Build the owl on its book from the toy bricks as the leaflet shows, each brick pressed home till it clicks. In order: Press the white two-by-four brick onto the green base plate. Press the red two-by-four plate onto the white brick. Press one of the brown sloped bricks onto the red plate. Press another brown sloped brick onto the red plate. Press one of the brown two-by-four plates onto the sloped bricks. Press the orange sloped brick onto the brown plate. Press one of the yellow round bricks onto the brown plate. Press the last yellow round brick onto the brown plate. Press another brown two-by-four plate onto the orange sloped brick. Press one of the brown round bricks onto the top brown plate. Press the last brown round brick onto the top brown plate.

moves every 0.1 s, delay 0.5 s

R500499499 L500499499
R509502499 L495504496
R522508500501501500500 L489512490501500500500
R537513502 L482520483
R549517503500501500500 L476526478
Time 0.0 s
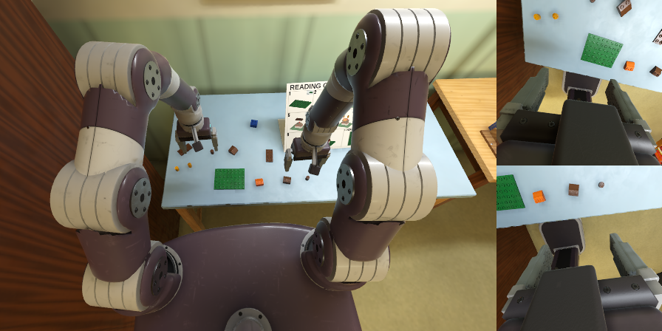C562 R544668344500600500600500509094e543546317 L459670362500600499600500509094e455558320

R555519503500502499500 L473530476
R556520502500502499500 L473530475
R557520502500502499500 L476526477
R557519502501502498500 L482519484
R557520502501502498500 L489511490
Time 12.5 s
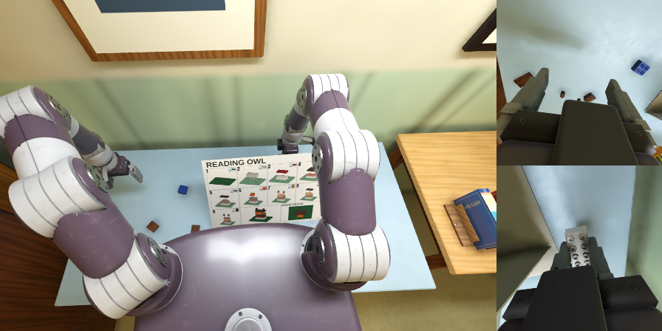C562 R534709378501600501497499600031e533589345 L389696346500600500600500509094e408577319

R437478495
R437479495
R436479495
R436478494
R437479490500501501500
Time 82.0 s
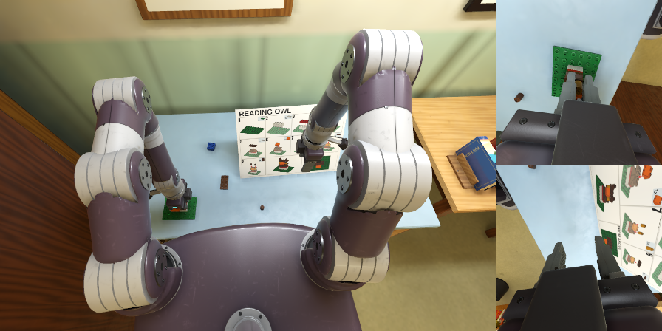C562 R549679354500600500500500600049e546558326 L439713328500600500500500400014e438587337

L500500499
hold
hold
L500500499500500500523
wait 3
L499490500
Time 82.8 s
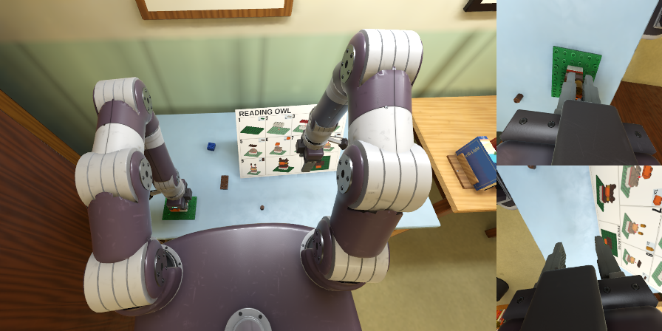C562 R549679354500600500500500600049e546558326 L439714328500600500500500400014e438587337

L498475500500499500500
L486472502500489500500
L463482507500471500500
L447495510500458500500
L440505512500454500500
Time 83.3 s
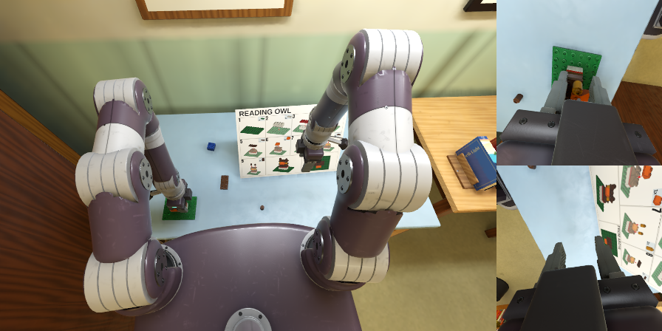C562 R549679353500600500500500600049e546558326 L439711328500600500500500400037e438586336

L440510512500454500500
L442511512500453500500
L443511512500453500500
L443512510500453500500
L441514510500454501500
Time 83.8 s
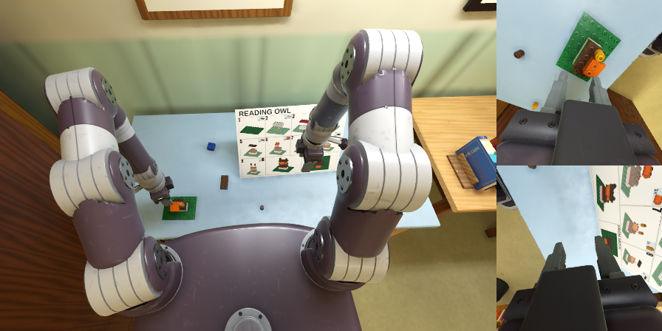C562 R549679354500600500500500600049e547558326 L419706333500600500552500415037e421579330

L441516512500454501500
L451518510500461501500
L470520505501476501500
L487517502501489502500
L496508500
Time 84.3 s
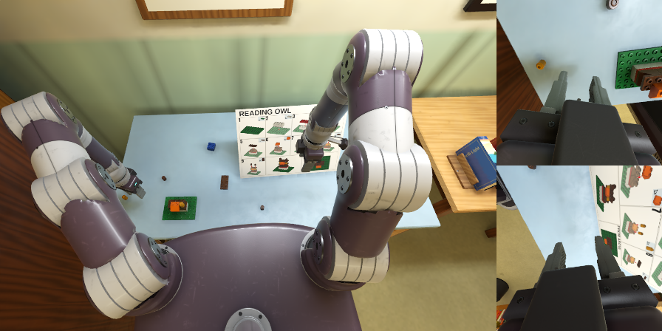C562 R549679354500600500500500600049e547558326 L385714341501600500600499494037e401589323

L500501500500499501500
hold
hold
L502507500
L502514501
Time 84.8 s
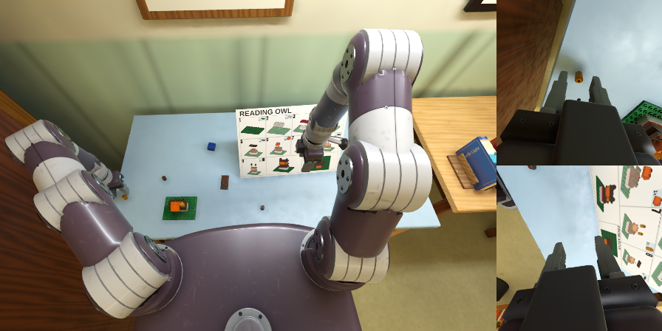C562 R549679354500600500500500600049e547558326 L373721344500600500597500525037e395602321

L502515501
L501512500
L501507499
hold
hold
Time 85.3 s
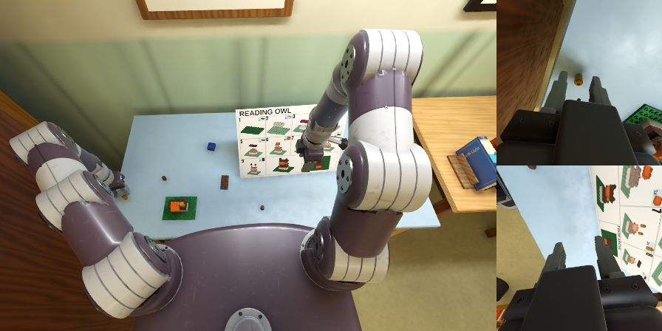C562 R549679354500600500500500600049e547558326 L374725344500600500597500526037e395605321

hold
L501499499500500500462
hold
hold
hold
L500490500
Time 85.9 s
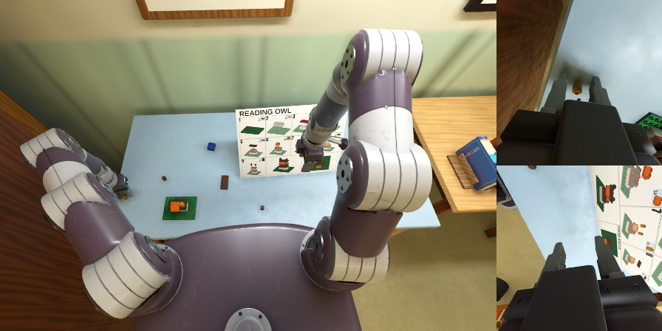C562 R549679354500600500500500600049e547558326 L374728344500600500597500526037e395609321

L500476500
L510466496501493500500
L527463491500481500500
L541466487500470499500
L550475484500463499500
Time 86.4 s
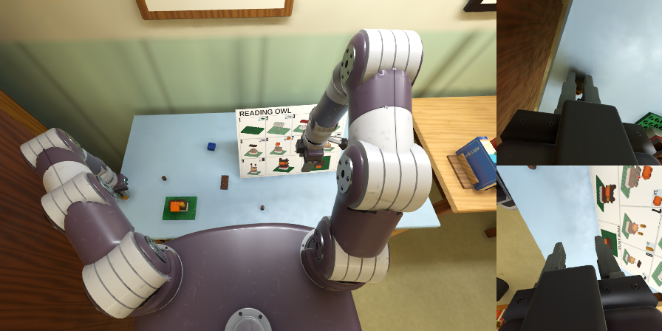C562 R549679354500600500500500600049e547558326 L374728344500600500597500526014e395607321

L555481482500459499500
L556483482500459499500
L556484481500458498500
L556486481499457499500
Re500500499 L548493484499463499500e532492509
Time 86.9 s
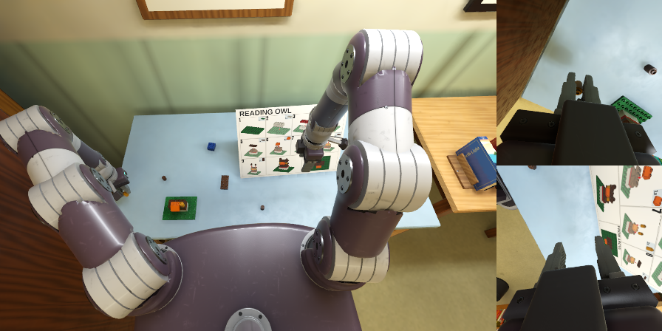C562 R549679354500600500500500600049e547558326 L386711340499600501583500556014e402586323

L535503489500474499500e522503509
L521508494501485499500e513508507
L508507497501494499500e504508504
L501504499e500504502
Le500502501
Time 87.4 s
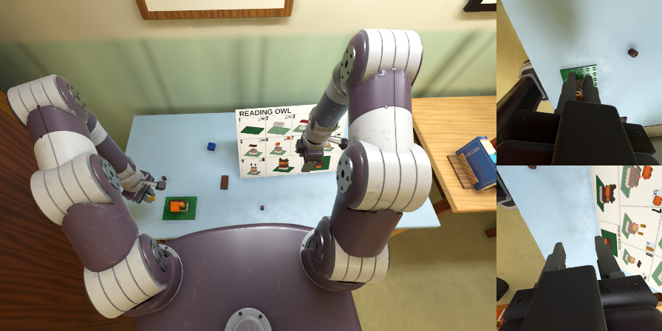C562 R549679354500600500500500600049e546558326 L415703330499600500520501598014e419576327

Re499499504 Le500501499
hold
hold
hold
L499501500
